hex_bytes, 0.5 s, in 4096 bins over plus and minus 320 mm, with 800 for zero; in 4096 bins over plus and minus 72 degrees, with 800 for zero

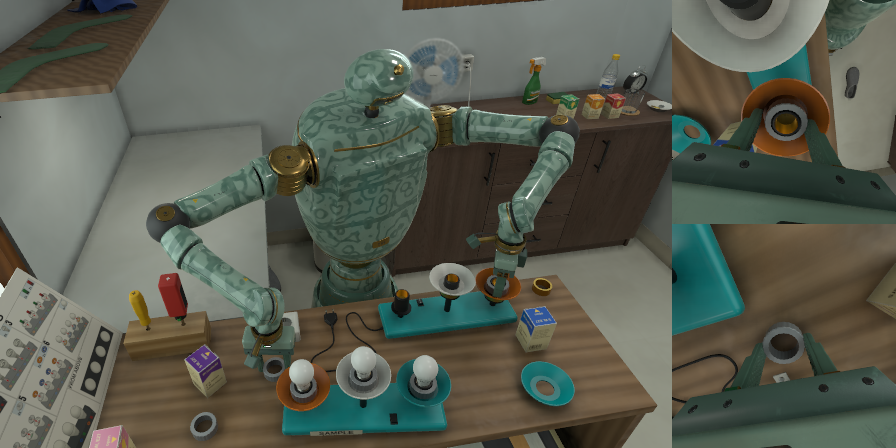R -176 926 655, 0 100 1, -100 0 4, 53. L 388 841 829, 0 100 0, 33 1 94, 60. Base. Camera 949, -2 61 79, 100 3 0

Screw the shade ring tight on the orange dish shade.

8008008008008008009007FF7FF8047FA8021B46E6800800800
